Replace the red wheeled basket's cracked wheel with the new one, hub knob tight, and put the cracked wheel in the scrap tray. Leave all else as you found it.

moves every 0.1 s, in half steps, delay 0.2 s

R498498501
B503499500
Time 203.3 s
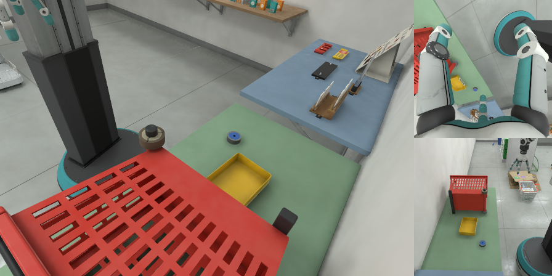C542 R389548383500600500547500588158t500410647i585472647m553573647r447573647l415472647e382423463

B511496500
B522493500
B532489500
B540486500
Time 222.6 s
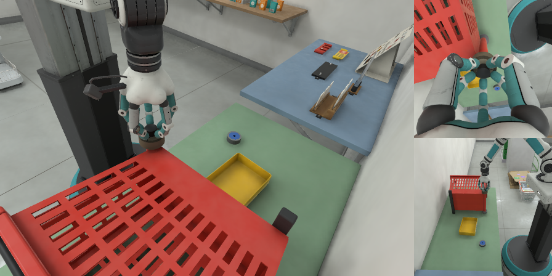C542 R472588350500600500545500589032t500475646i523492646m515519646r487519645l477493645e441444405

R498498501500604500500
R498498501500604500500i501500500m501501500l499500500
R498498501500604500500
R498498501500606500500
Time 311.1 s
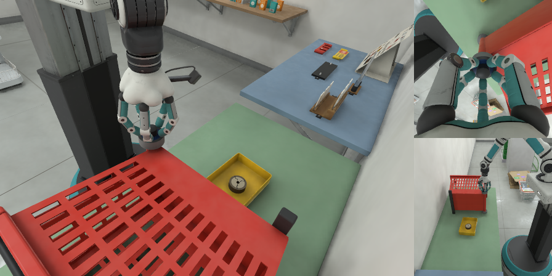C542 R472588350500600500452500412036t500474646i525492647m515522647r485521647l476492646e441444404

R498498501500398500500
R499500503500398500500
R499500503500396500500
R498498501500396500500
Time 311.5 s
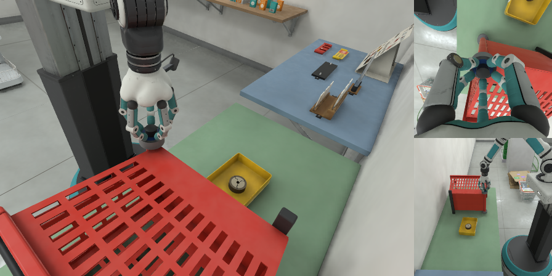C542 R472588350500600500525500403036t500474646i525492647m515522647r485521647l476492646e441444404

R498498501500398500500
R498498501500424500500
R498498501500464500500
hold
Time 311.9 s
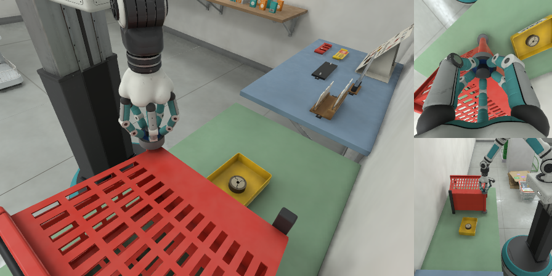C542 R472588350500600500585500447036t500474646i525492647m515522647r485521647l476492646e441444404

hold
R498498501500504500500t500502500i498501500m498497500r501498500l502500500
R498498501500508500500t500505500i495502500m497495500r503496500l504501500
R498498504500510500500r503496500l505501500
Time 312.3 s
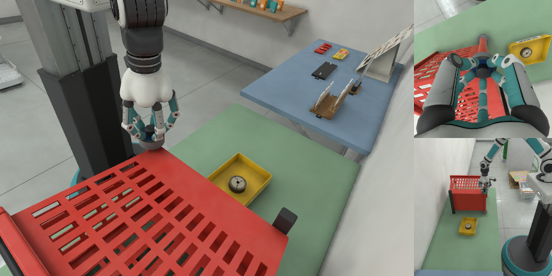C542 R472588350500600500592500462036t500474646i525492647m515522647r485521647l476492646e441444404

R498498504500512500500t500505500i495502500m497496499r503496500l505502500
R498498501500520500500t500502499i497501499m497496498r502497499l503501499
R498498501500532500500t500506497i491503495m494491495r506492495l509503495
R498498501500562500500t500510494i485505491m490486491r510486491l515505491
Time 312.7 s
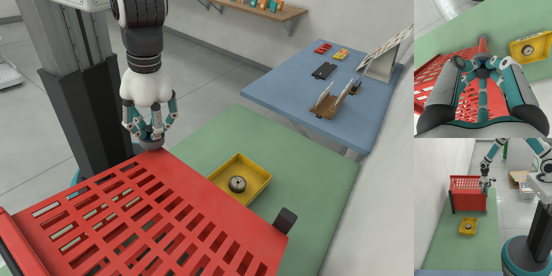C542 R472588350500600500590500455027t500479646i520493647m513517647r487518647l479493647e441444404

R498498501500592500500t500509495i487505492m490488492r508488492l513504492
R498496501498606501500i487505493m490488492l513504493
R498496501498608501500t500510495i485505492m489487491r508486492l515504492
R498496501499608498500t500512494i483506490m488485489r509485490l517504490
